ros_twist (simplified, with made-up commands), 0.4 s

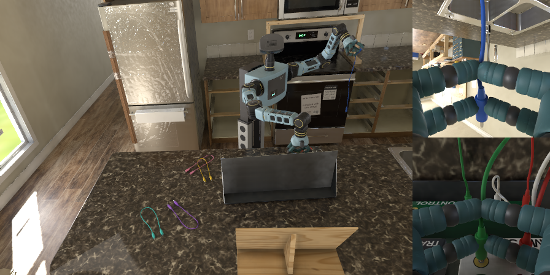R 570 -418 172, -3 3 -100, 67 74 0, 0, tips 19 -4 108, 19 6 107, -19 10 107, -19 -10 107. L 474 364 486, 79 -20 -58, 25 97 0, 0, tips 19 4 107, 19 -7 110, -19 -10 107, -19 10 107. Base. Camera 1238 -1581 1146, -65 53 -54, 67 74 -8

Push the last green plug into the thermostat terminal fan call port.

right_twist: {linear: {x: 0.020, y: -0.016, z: 0.002}, angular: {x: 0.00, y: 0.00, z: 0.00}}
right_gripper: {position: 0.000}
right_thumb: {thumb_x: 0.000, thumb_y: 0.000, thumb_z: 0.000}
right_index: {index_x: 0.000, index_y: 0.000, index_z: 0.000}
right_middle: {middle_x: 0.000, middle_y: 0.000, middle_z: 0.000}
right_ring: {ring_x: 0.000, ring_y: 0.000, ring_z: 0.000}
left_twist: {linear: {x: -0.001, y: 0.003, z: -0.001}, angular: {x: 0.00, y: 0.00, z: 0.00}}
left_gripper: {position: 0.000}
left_thumb: {thumb_x: 0.000, thumb_y: 0.000, thumb_z: 0.000}
left_index: {index_x: 0.000, index_y: 0.000, index_z: 0.000}
left_middle: {middle_x: 0.000, middle_y: 0.000, middle_z: 0.000}
left_ring: {ring_x: 0.000, ring_y: 0.000, ring_z: 0.000}
cmd_vel: {linear: {x: 0.000, y: 0.000}, angular: {z: 0.000}}
